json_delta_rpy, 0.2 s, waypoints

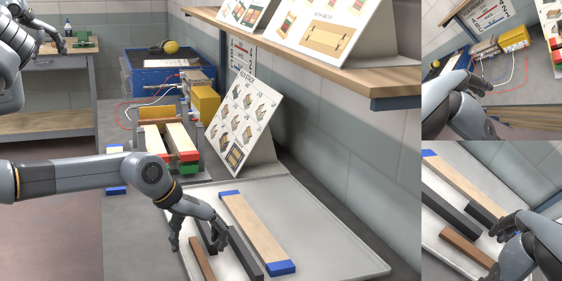R 267 -548 64, 0 -1 -100, 86 -52 1, 75, tips 17 1 123, 28 92 125, 6 93 124, -17 93 121. L 481 397 337, 0 0 -100, -100 0 0, 96, tips 17 13 122, 29 -106 123, 6 -107 125, -18 -107 121. Camera -332 -1139 625, 69 63 -36, 67 -74 0

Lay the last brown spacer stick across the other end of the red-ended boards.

{"right": {"position": {"x": 4.2, "y": -9.6, "z": -0.1}, "rotation": {"roll": -5.6, "pitch": 3.5, "yaw": -0.2}, "grip": 0.60, "thumb": {"thumb_x": 0.0, "thumb_y": 11.7, "thumb_z": 0.0}, "index": {"index_x": -1.0, "index_y": -9.6, "index_z": 0.0}, "middle": {"middle_x": 0.0, "middle_y": -10.1, "middle_z": 0.0}, "ring": {"ring_x": 1.0, "ring_y": -11.2, "ring_z": 0.0}}, "left": {"position": {"x": -0.1, "y": 0.0, "z": 0.0}}}
